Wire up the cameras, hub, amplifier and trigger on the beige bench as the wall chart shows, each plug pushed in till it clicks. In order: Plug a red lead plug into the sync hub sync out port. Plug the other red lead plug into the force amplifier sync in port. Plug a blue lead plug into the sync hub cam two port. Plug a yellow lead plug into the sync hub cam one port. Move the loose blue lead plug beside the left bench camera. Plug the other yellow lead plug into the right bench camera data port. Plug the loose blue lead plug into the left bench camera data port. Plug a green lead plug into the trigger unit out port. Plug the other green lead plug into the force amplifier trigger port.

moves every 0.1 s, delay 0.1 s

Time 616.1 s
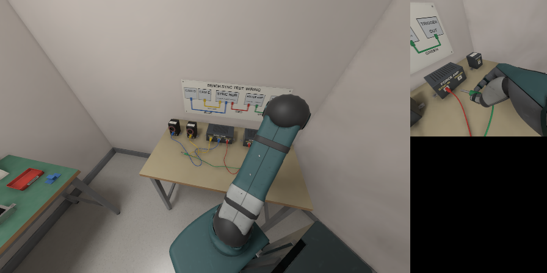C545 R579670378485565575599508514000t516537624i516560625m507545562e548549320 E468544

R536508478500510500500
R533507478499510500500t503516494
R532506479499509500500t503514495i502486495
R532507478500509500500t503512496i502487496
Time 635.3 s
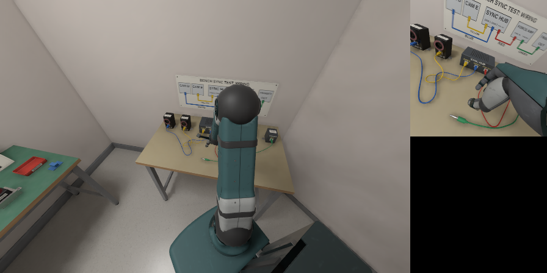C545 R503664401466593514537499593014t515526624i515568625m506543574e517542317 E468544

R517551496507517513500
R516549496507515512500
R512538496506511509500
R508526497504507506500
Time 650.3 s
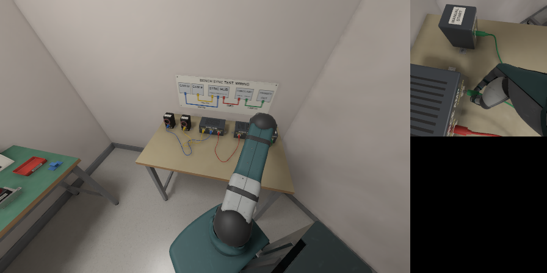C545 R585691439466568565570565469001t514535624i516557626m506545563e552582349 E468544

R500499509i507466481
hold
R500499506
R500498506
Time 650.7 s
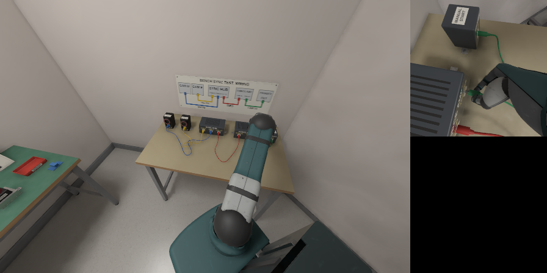C545 R585691440465569564570564469000t512537623i516558626m506545563e552584350 E468544

R501498505t509531485
R502499505
R502500505
R501501505t510531485
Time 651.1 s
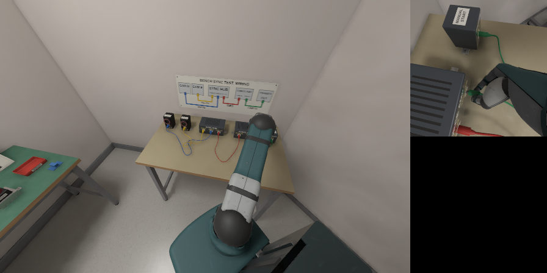C545 R585691441465569564570564469000t512537623i516558626m506545563e552584350 E468544

R500500505
R499499504
hold
R500499504
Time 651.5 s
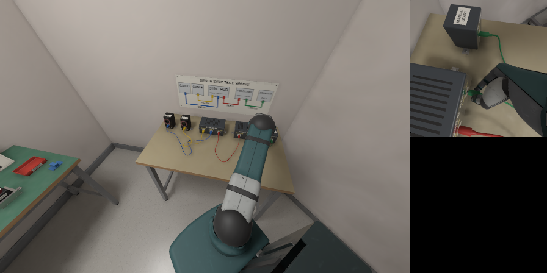C545 R585691441465568564570564469000t512537623i516558626m506545563e552584350 E468544

hold
hold
R500499506
R501499508t510531485
R501499509
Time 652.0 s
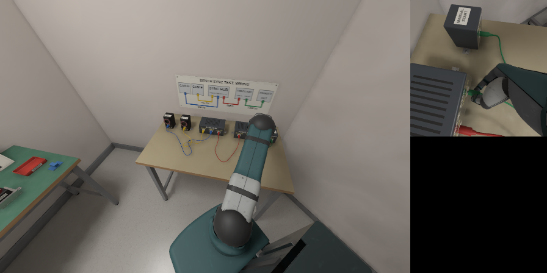C545 R585691442465568564570565469000t512537623i516558626m506545563e552585350 E468544

R501499508
R501499507
R501499508
Rt512530486
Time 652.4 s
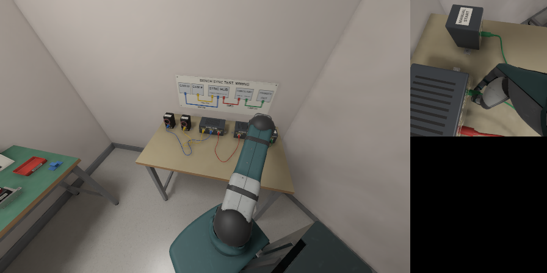C545 R585691443465569564570565469000t512537623i516558626m506545563e552586351 E468544

Rt507531485
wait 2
R501500503
R500500499
R499500498
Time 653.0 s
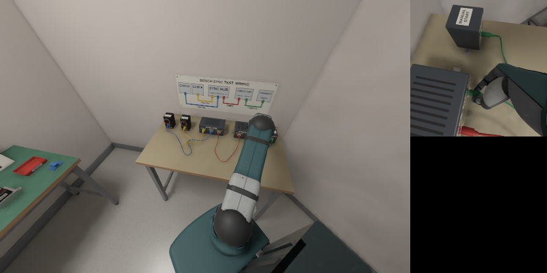C545 R585691443465568564570565469000t511537623i516558626m506545563e552586350 E468544

R499500498
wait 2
Rt505524490i505473487
Rt501508498i501490497
Rt500499500i500501500
Rt500497500i500503500
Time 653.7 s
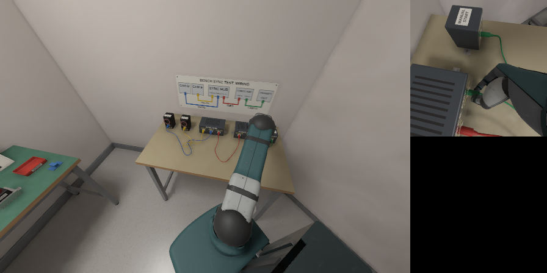C545 R585691442465568564570564469001t512536624i516558626m506545563e552585350 E468544

Rt500495500i500505500
Rt501493500i499507499m500498503
Rt502495501i499505499m500499503
Ri499502500m500499508
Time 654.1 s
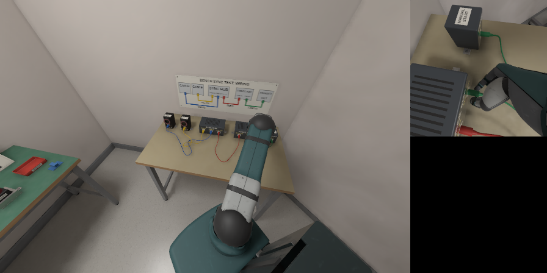C545 R585691442465568564570564469009t512530624i516564626m506544564e552585350 E468544

Rt502500501m500500505
Ri500499500m500500503
Rm500500502
Rm500500502
hold
Rm500500502
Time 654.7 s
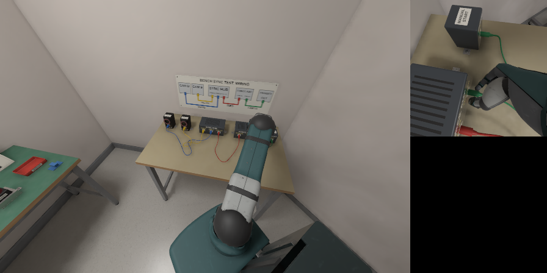C545 R585691442465568564570564469010t515529625i515565626m506544570e552585350 E468544

Rm500500502
R501499498t501497500i500503500m500500502
R503494492500501500500m500500502
R505488486500502500500t500497500i500502500
R507483480500501499500
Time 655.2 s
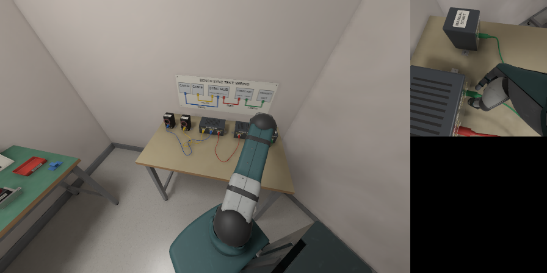C545 R586689440466568565570564469013t515527625i515567625m507543574e552583349 E468544

R509480475500498497500
R513479467500491494500
R516477460499485490500
R518475454498480487500
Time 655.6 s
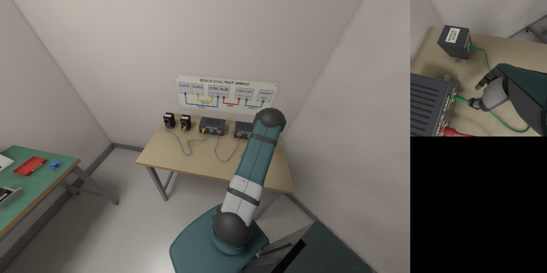C545 R591681428466570563576560474014t515526625i515568625m507543574e553572342 E468544

R519473450497477485500
R520474448496476483500
R520475447495476482500
R520478447494477482500
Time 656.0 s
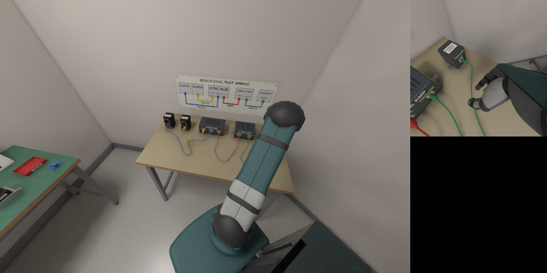C545 R598672409464579550590543497014t515526625i515568625m507543574e555558329 E468544

R519480447492477482500
R519483447491478481500
R519486446490478481500
R519489446489479481500
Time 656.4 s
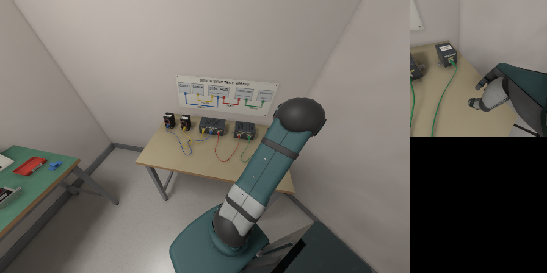C545 R607663384476592530595516528014t515526625i515568625m507543574e553548314 E468544

R519491448488480481500
R517493453489483483500
R514494459489486485500
R511496469491489489500
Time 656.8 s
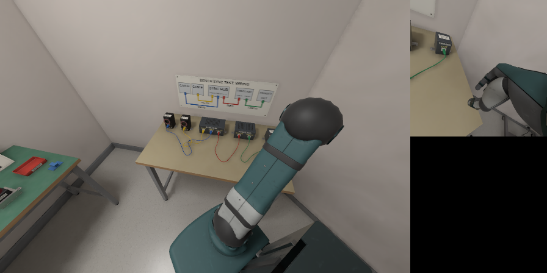C545 R615660365493599513587500549014t515526625i515568625m507543574e551542304 E468544

R508497479494493493500
R504499489497497497500
R502500495498499499500
hold
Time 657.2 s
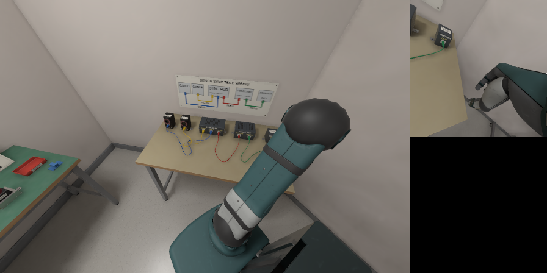C545 R618659356504600504580495559014t515526625i515568625m507543574e550540300 E468544

hold
R500500500500500500500
hold
hold
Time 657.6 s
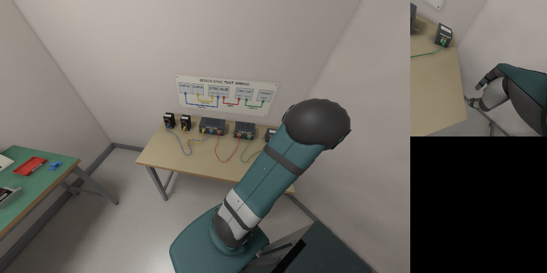C545 R619659355504600503580495559014t515526625i515568625m507543574e550540300 E468544

hold
hold
hold
hold
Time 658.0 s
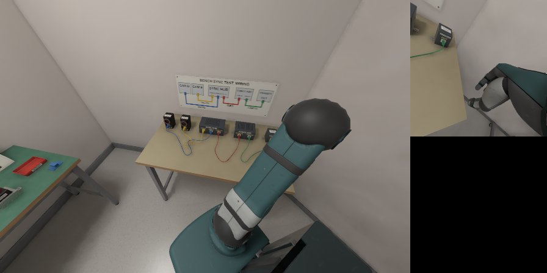C545 R619659355504600503580495559014t515526625i515568625m507543574e550540300 E468544

done
